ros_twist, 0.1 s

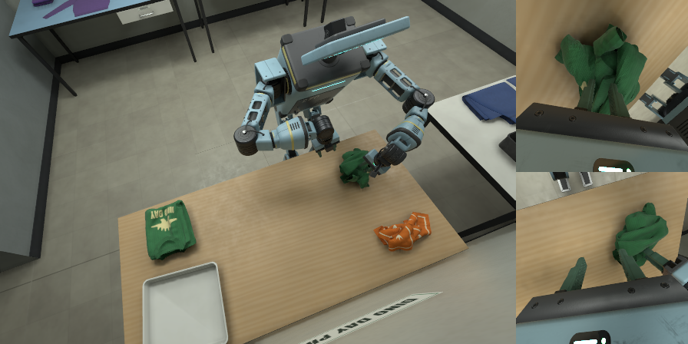R 406 -99 178, 0 27 -96, 4 96 27, 59. L 506 72 79, -32 -12 -94, -87 -35 34, 26. Base. Camera 919 -550 1131, -48 10 -87, 33 94 -7

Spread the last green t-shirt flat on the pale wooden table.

right_twist: {linear: {x: 0.000, y: 0.000, z: 0.000}, angular: {x: 0.00, y: 0.00, z: 0.00}}
right_gripper: {position: 0.059}
left_twist: {linear: {x: -0.002, y: 0.006, z: -0.010}, angular: {x: 0.00, y: 0.00, z: 0.00}}
left_gripper: {position: 0.023}
cmd_vel: {linear: {x: 0.000, y: 0.000}, angular: {z: 0.00}}
